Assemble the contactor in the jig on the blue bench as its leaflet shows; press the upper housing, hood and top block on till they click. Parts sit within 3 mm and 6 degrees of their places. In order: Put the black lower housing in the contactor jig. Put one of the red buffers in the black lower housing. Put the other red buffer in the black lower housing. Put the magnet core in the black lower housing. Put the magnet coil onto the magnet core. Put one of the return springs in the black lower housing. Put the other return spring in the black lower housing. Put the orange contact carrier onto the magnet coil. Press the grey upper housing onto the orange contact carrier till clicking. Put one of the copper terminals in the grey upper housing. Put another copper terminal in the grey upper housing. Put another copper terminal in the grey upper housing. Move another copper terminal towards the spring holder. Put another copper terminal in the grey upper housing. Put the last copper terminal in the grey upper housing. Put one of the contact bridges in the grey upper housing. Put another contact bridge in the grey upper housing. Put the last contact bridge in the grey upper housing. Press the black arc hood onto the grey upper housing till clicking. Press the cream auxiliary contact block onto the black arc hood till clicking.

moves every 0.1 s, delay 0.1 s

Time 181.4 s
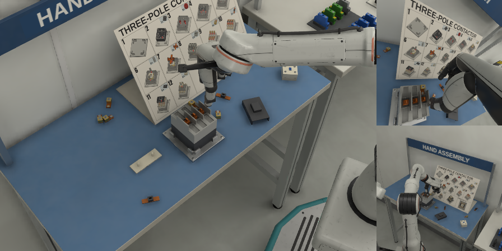C552 R511740473493600498479500598038t521526677i521609678m509562606r486557594l470555585e627662419

R509498507499470503500t500509500i500487500
R508499507499473503500t500510500i500487500
R507499507499477503500t500510500i500493500
R506500506499479503500t500501500i500497499
R506501506499480503500t501506499i502490498m500500498r500500499l500501499
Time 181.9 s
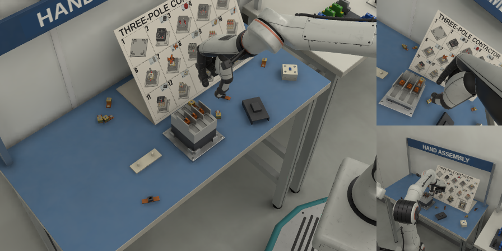C552 R515741476493599492432501574014t521541677i521590679m509562606r486557594l470555585e637662415

R506502506499480502500t500501500i500498500m499500500r500500501l500501500
R506503506498480502500t500505499i500497499r499500500
R506504506498479501500t500498501i499504501m500500501r500500501
R505506506498479501500t500502500i500499500
R505509506498478501500t501509498i501492498m500500497r500500497l501500497
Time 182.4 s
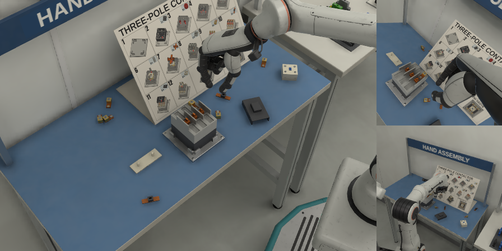C552 R518742478494599488409500542008t521545676i522585677m509562606r486557594l470556585e635662415

R506515506498476501500t500502500i500501500m500499500r499500500l501499500
R505522506497476501500m500500501r500500501
R504531505497483501500r500500502
R503535503498490500500
R502530500t500499500
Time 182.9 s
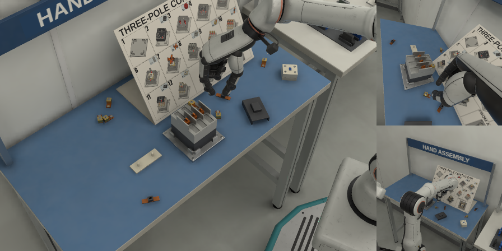C552 R520753481499599484400499503007t521546677i522586678m509562606r486557594l470555585e624662425

R501520500
R501509500
hold
hold
hold
R501504494
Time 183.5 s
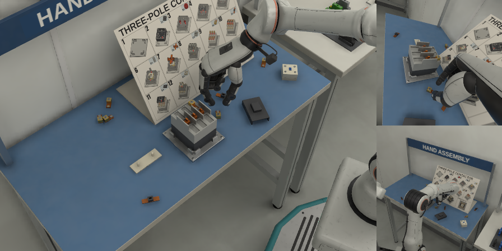C552 R521762481500599483400500499008t521545677i522587678m509562606r486557594l470555585e621663429

R501509488
R501512489
R500513493
R500514496
R501512498
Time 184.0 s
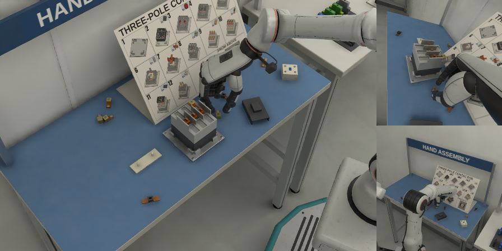C552 R521767477500599483400500499008t521545677i522587678m509562606r486557594l470555585e621663428

R501506499
R501501500
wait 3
Rt500503500i500499500
Rt500505500i500497500
hold
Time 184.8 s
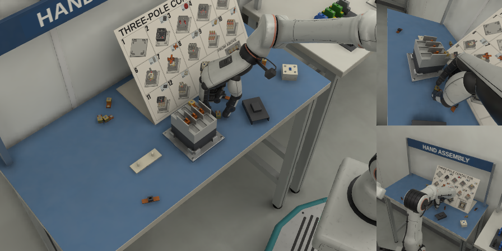C552 R521770477500599483400500499007t521546677i522587678m509562606r486557594l470555585e620663428

Rt500504500i500496500
Rt500504500i500496500
Rt500499500
Rt500503499i500498499m500500499r500500499l500501499
Rt501505498i501497498m500499495r500500496l500501497
Rl501500496
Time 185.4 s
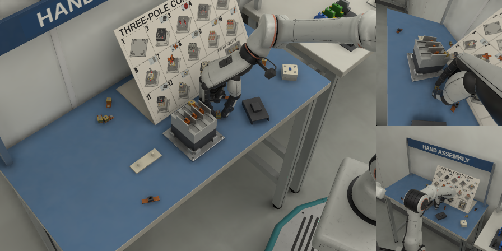C552 R521770477500599483400500499002t521550677i522582678m509562606r486557594l470555584e620663428

Rt500506499i500496499m500500495r500500496l501501496
R500497500i500495499m500500495r500500496l501501496
R500492500r500500496
R501488500m500500496r500501496l500501497
R501486500m500501496
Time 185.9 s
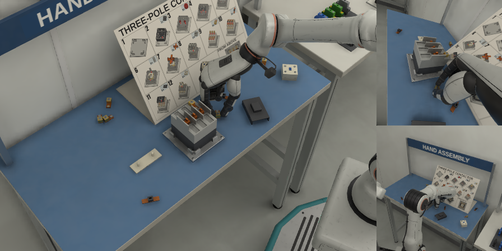C552 R520768477500599483400500499000t521551677i522583678m509562598r486557587l470557578e621663428

R501487499
R501492499r499502498l500500499
hold
hold
hold
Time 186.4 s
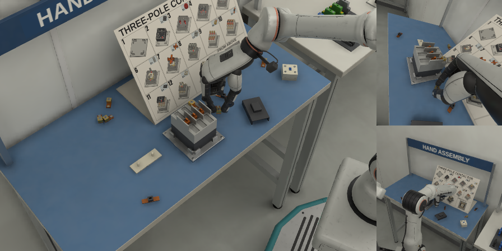C552 R521764477500599483400500499000t521551677i522583678m509563594r486559584l469558576e622662426

hold
R500491500
R500481500500499500500
R498467498499496501500
R496458496497491501500
R491459492493483501500
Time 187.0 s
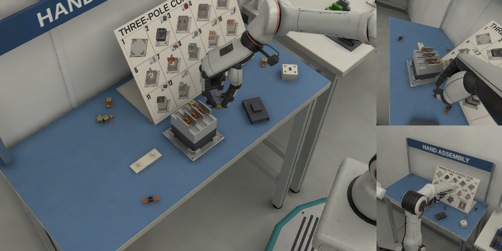C552 R520757476500598483400499497000t521551677i522583678m509563594r485559584l469558576e623662425

R486467488489476502500
R483478486487472501500
R483484485487471500500
R485490480487471499500
R490494476488473498500
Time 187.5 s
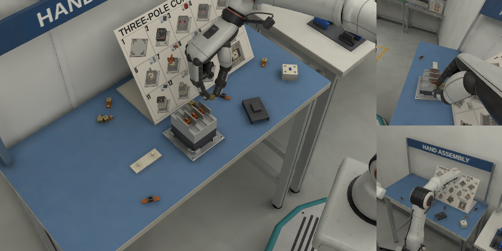C552 R513740468510594467413492451000t521551677i522583678m509563594r485559584l469558576e605669442

R498504474492483498500
R506512477496494498500
R508515485497499499500
R503515495
R500510500499500500500
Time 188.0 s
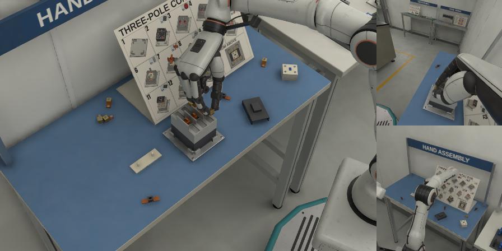C552 R513743457520590462425489435000t521551677i522583678m509563594r485559584l469558576e601671443

hold
hold
hold
R501500499t502505498i501496499
R501502498
R501503498
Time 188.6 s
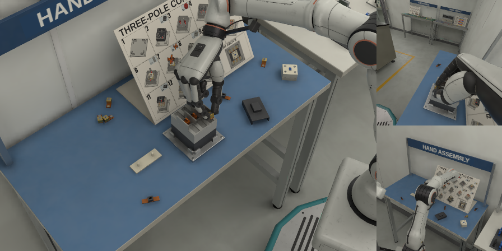C552 R513746457520590461425488435000t521551677i522583678m509563594r485559584l469558576e600671444

R501502499
R502501500
R503500501
R503499501
R502499501
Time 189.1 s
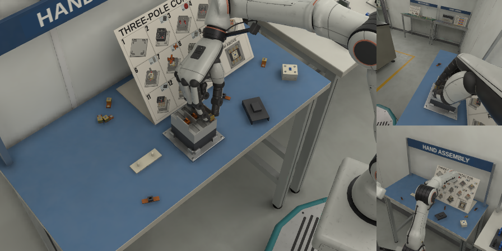C552 R513747457520590461425488435000t522552676i523583678m509563594r485559584l469558576e600671444

R502500501501500500500
R501500500502500499500
R499500498504500497500
R498500498506500496500
R498500498507500497500
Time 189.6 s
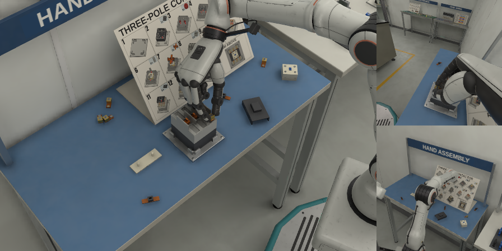C552 R513747457522591464425492435000t522552676i523583678m509563594r485559584l469558576e600671443

R498499497507500499500
R500500497507500501500
R502500499506500503500
R502500499505500505500
R502500499504500504500t499504499
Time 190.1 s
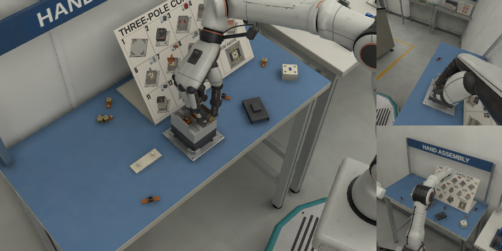C552 R513748457523594475425501434000t523552676i523583678m509563594r485559584l469558576e602669439

R502500499502500503500
hold
R501500500500500500500
hold
Rt499503499i500497499
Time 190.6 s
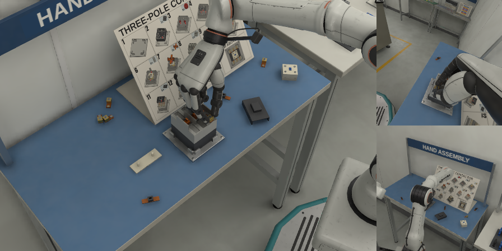C552 R513748457519596479425500434000t523551676i523583678m509563594r485559584l469558576e605668437

Rt500501500i500499500
Rt500499500i500501500
Rt500499500i500502500
Rt500498500i500503500
Rt500498500
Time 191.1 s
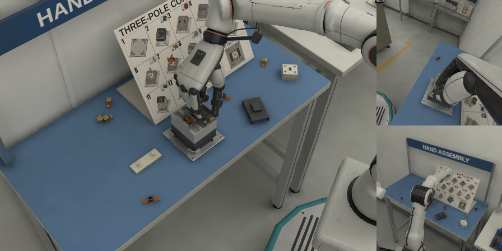C552 R513748457519596479425500434002t523550676i523583678m509563594r485559584l469558576e605668437

Ri499504501
hold
R501498500i499504501
R501491500i499504501
R500483500502500502500i499503500
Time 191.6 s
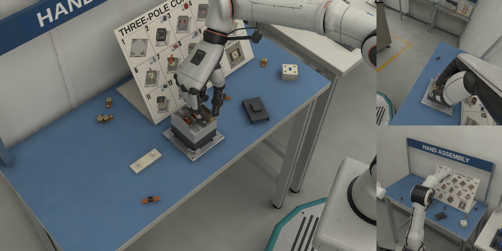C552 R513747457519596478425500434006t522548676i522587678m509563594r485559584l469558576e605668437

R500480501509500508500t500499500i500500499m500499504r500499503l500499502
R500482501515500513500t499498500m500498506l500500504
R500486501515500513500i500499500m500498506l500501504
R500491501511500510500m500498505r500500503l500501504
R500496501506500505500m499500503r500500503l501500502
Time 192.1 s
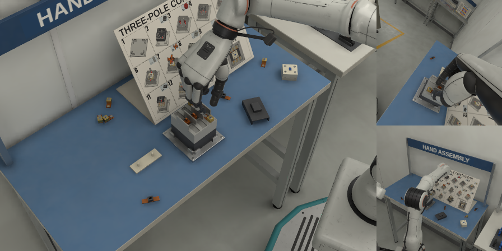C552 R511740459503600497425500434007t522546676i522587678m509561600r486558587l469558580e615664429

Rm499500503l501500502
Rm499501503r500500503l501499501
Rr500500503l500499501
R502499501t500499500i500501500m500501502r500500503l500499501
R505498506500502500500r500500502l501499501
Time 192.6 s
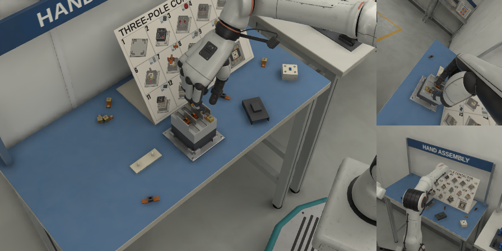C552 R511739459500600501425500434007t522546676i522587678m509561605r486558592l469557583e618663427

R510498514500506500500r500499502l501499501
R519502527500510501500i499500500l501499501
R526506539500514501500l501499501
R531509546500517500500
R533512549500519499500
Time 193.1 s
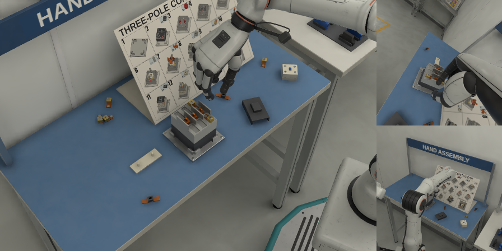C552 R520741473499600500414499449008t522545676i522588678m509562605r486557594l470555584e622663426

R533512551501519499500
R533513551501519500500
R534513551501518500500i501500500
R534513551501518499500
R533513551501519499500m499500500
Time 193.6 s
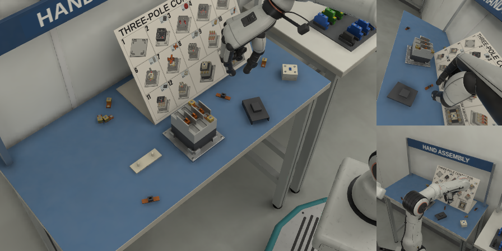C552 R538748500499600499402499482008t522545676i522588678m509562605r486557594l470555585e625662427

R533513550501519499500
R533512550502519499500
R532513549502518499500
R530514546502517499500
R526516540501515499500
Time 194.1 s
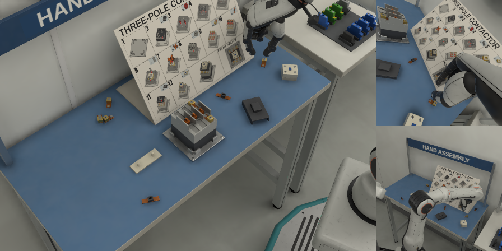C552 R555755528499600499401499517008t522545676i523588678m508562605r486557594l470555585e625663434

R516516526502510499500
R507515511502504499500
R502509502
R501503500
hold
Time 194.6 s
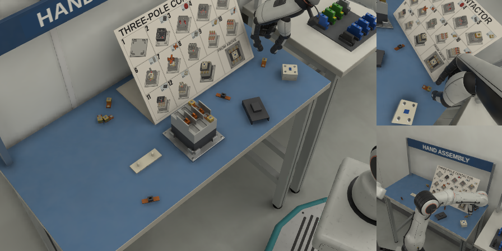C552 R561762537500600500404500528008t522545676i523588678m508562605r486557594l470555585e624665440

hold
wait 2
R499499499
Rm499500500
R499499499
hold
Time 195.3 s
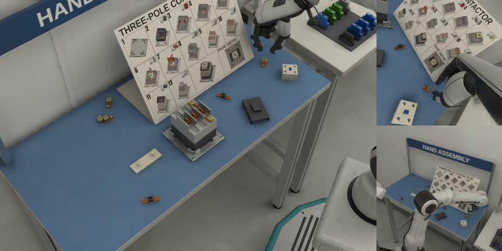C552 R561762537500600500404500528008t522545676i523588678m507562606r486557594l470555585e624665440

Ri501500500m499500500
hold
R500502497m499500500
R499507493i501500500m499500500
R499511492m499500500
R499513494m499500500
R499513496i500501500
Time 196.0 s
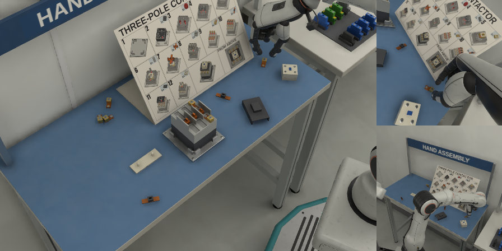C552 R561765535500600501404500528008t522545676i525587678m506562606r486557594l470555585e624664439

R500513498m499500500
R500508499
R501503500i500501500
Rm499500499
Ri501501500m498500499
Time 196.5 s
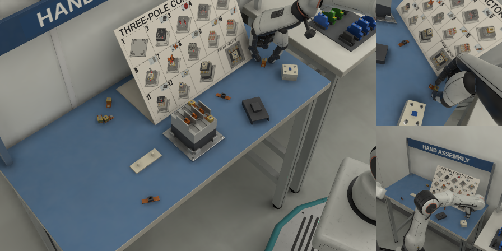C552 R560770535500600500404500528008t522545676i526586678m505562606r486557594l470555585e624665440

hold
Rt500504500i501498500
Rm499499500
Rt500504500i501498500
Rt500504500i501498500
Rt499504500m499500500
Rt499504500i499498500m500500499
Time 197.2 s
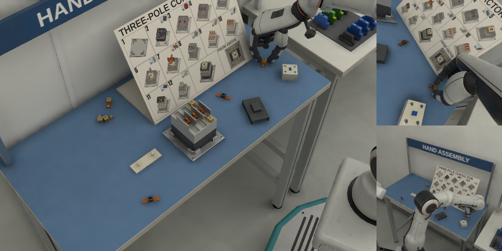C552 R560770535500600500404500528002t522550677i528584678m503562606r486557594l470555585e624665440

Rt500502499i498500499m501500499r500500499
Rt501503499i498497499m502500496r500500496l500501497
Ri498497499m503499495l501500496
R500499499t501504499i498496499r500500496l501501496
R500495499m502500495r500500496l501501496
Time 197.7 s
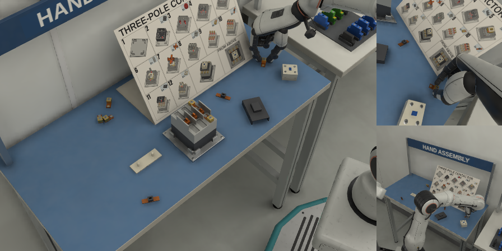C552 R560770535500600500404500528000t521551676i526583678m506561601r486557590l470556581e624665440

R500490499i498496499m501500496r500500496
R500486500m501500496r500501496l500501497
R501486500m501501497l500501498
R501490499i501496499m500501498
R500495499t500504499i500496499m501501498r500502498
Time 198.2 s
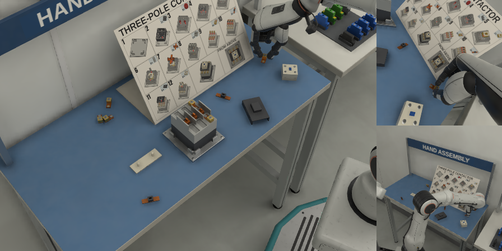C552 R560765535500600501404500528000t521551676i524583678m508562596r486557585l470558577e625664438

hold
hold
hold
R496494495500499500500
R490488488501496499500
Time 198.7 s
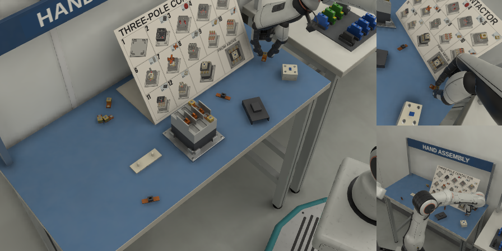C552 R560764534500600501404500528000t520551676i523583678m509563594r486559584l470558576e624664438

R479483476502491499500t500504499l500500499
R469481466503487498500
R463480459504485497500
R461479457504483498500
R461479456504483498500
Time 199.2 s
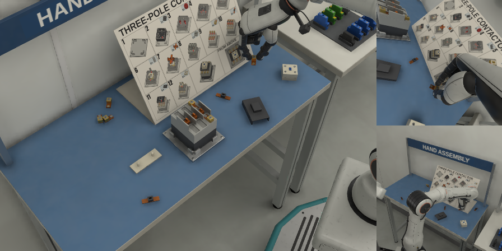C552 R547756521503600506401502511000t519551676i523583678m509563594r486559584l469558576e625663430

R460479455503483499500
R459479455503483499500
R460480456504483499500
R461480456504483500500
R461479456503482501500
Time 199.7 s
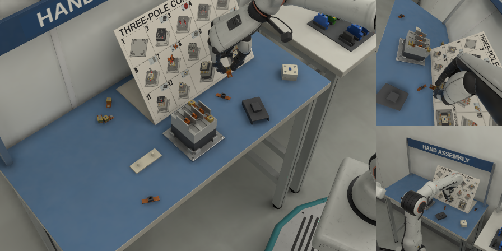C552 R526745497504599516403507479000t519551676i523583678m509563594r486559584l469558576e624662425

R461479456503482501500
R461480456503483501500
R460480455504483501500
R461482456504483501500
R466492461503484502500
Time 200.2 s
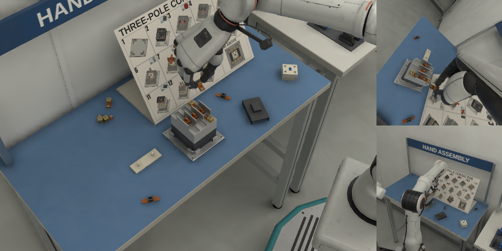C552 R504734473498597525415511449000t519551676i523583678m509563594r486559584l469558576e619663425

R473505469502487502500
R485520483501493502500
R495530494
R500529500
R501520501499500501500
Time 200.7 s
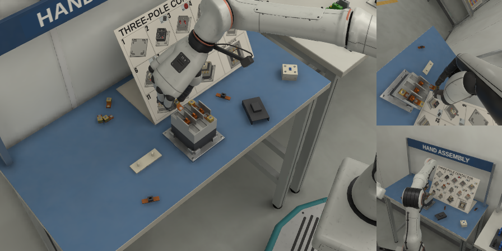C552 R491739459492595529425513435000t519551676i523583678m509563594r486559584l469558576e612664426

R502510501
hold
hold
hold
R501499501
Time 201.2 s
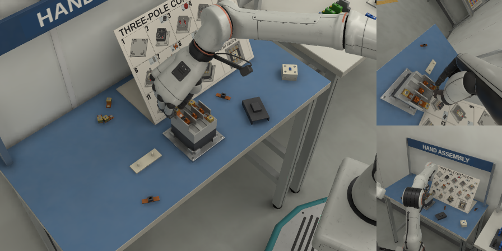C552 R491745459491596528425512435000t519551676i523583678m509563594r486559584l469558576e612664426

hold
R502499501
R502499501
hold
R501499501
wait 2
R501501500
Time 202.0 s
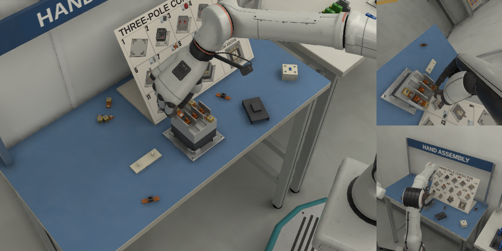C552 R491745460491596528425512435000t519551676i523583678m509563594r486559584l469558576e612664426

R502502501
R502503501500499500500
R501502500
R500501499
hold
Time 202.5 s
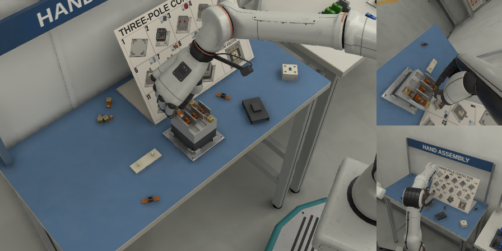C552 R491746460491596528426512434000t519551676i523583678m509563594r486559584l469558576e612664426

R499499499
R499499498
R500500499499500501500
R502500500
R504501501496500503500
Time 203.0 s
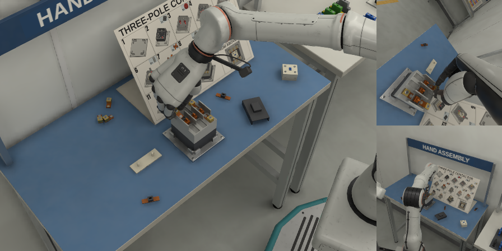C552 R491747460491596527426511434000t519551676i523583678m509563594r486559584l469558576e611664427

R505501502494500504500
R505501504493501504500
R504500503493501502500
R502500502493500499500
R501501501494500497500
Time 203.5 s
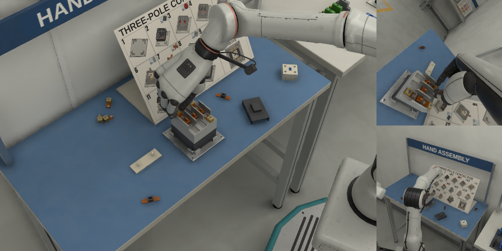C552 R492747460486597518425501434000t519552676i523584678m509563594r486559584l469558576e613664428

R500501501495500496500
R500500501496500496500
R501500501
Ri500496499m500500501r499500501l501500501
hold
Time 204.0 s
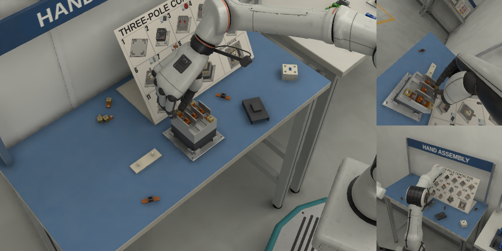C552 R492748460491599509425500434000t519552676i523584678m509563594r486559584l469558576e608666431

hold
Rt500502499i500497499
R501500500t500499500i501500500m500500499r501500499l500500499
Ri500501500
Rt500498500i500502500
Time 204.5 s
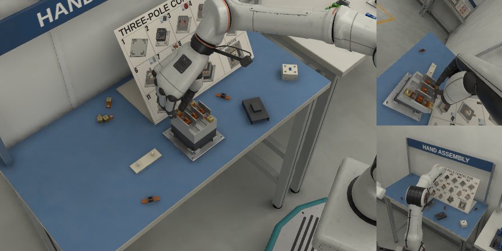C552 R492748460491599510425500434001t519551676i523584678m509563595r486559584l469558576e608666431

Rt500497500i499502500
Rt500497500i499503500
Ri500503500
Ri500502500
R501496500t502498500i500499500m500499504r499499503l501498503
